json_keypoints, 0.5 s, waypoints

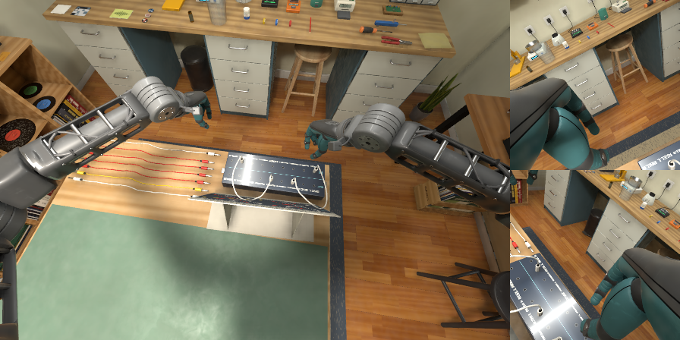R 532 -165 308, -14 14 -98, 94 32 -9, 11, tips 15 28 124, 15 65 125, 6 44 74, -10 40 66. L 643 152 306, -3 -16 -99, -99 15 0, 11, tips 15 -28 124, 15 -66 125, 6 -43 74, -10 -40 66. Base. Head 0 65. Camera 221 0 839, 42 0 -91, 0 -100 0
{"right": {"points": [548.6, -182.4, 425.5, 516.8, -170.1, 309.4, 546.3, -160.0, 306.6], "thumb": [15.4, 28.1, 124.2], "index": [15.3, 65.0, 125.2], "middle": [6.4, 43.8, 74.0], "ring": [-9.7, 40.3, 65.6]}, "left": {"points": [646.4, 171.5, 424.6, 627.8, 154.1, 306.3, 658.7, 149.5, 306.3], "thumb": [15.1, -28.2, 124.4], "index": [15.3, -65.7, 125.1], "middle": [6.2, -43.1, 73.7], "ring": [-9.9, -40.3, 65.7]}, "base": [0.0, 0.0, 0.000], "head": [-0.001, 1.136]}

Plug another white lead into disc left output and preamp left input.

{"right": {"points": [546.0, -183.0, 442.1, 514.1, -174.9, 325.6, 543.4, -165.1, 322.5], "thumb": [15.3, 27.9, 124.2], "index": [15.3, 63.8, 125.0], "middle": [6.3, 43.9, 74.2], "ring": [-9.7, 40.3, 65.7]}, "left": {"points": [647.6, 172.5, 441.0, 629.1, 159.2, 322.1, 659.9, 154.6, 322.0], "thumb": [15.6, -29.0, 124.4], "index": [15.2, -65.3, 125.1], "middle": [5.8, -43.5, 73.7], "ring": [-9.9, -40.3, 65.8]}, "head": [0.001, 1.135]}
